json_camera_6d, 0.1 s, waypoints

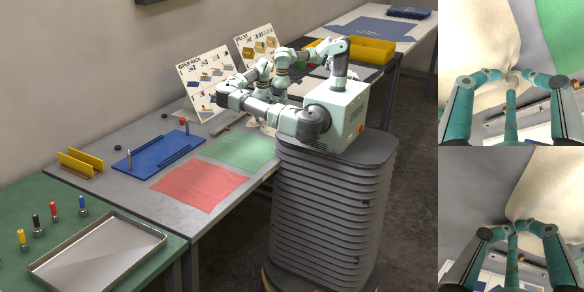R 302 -213 2379, 0 88 47, -57 39 -73, 5, tips 0 1 144, 12 9 144, -11 10 144. L 197 -137 2244, 0 88 48, -57 39 -72, 39, tips 0 29 147, 23 -13 146, -23 -13 146. Base. Camera 1822, 0 -88 -48
{"right": {"position": [0.302, -0.213, 2.379], "rotation": [0.824, 0.268, -0.499, -0.567, 0.390, -0.726], "gripper": 0.005, "thumb": [0.000, 0.001, 0.144], "index": [0.012, 0.009, 0.144], "middle": [-0.011, 0.010, 0.144]}, "left": {"position": [0.197, -0.137, 2.244], "rotation": [0.824, 0.268, -0.499, -0.567, 0.392, -0.724], "gripper": 0.039, "thumb": [0.000, 0.029, 0.147], "index": [0.023, -0.013, 0.146], "middle": [-0.023, -0.013, 0.146]}, "base": [0.000, 0.000, 0.000]}

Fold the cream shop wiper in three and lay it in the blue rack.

{"right": {"position": [0.302, -0.212, 2.378], "rotation": [0.829, 0.260, -0.495, -0.560, 0.393, -0.729], "gripper": 0.011, "thumb": [0.000, 0.019, 0.132], "index": [-0.009, -0.005, 0.129], "middle": [0.010, -0.005, 0.128]}, "left": {"position": [0.198, -0.137, 2.247], "rotation": [0.829, 0.262, -0.495, -0.560, 0.386, -0.733], "gripper": 0.054, "thumb": [0.000, 0.036, 0.147], "index": [0.031, -0.018, 0.147], "middle": [-0.031, -0.018, 0.147]}, "base": [0.000, -0.001, 0.000]}
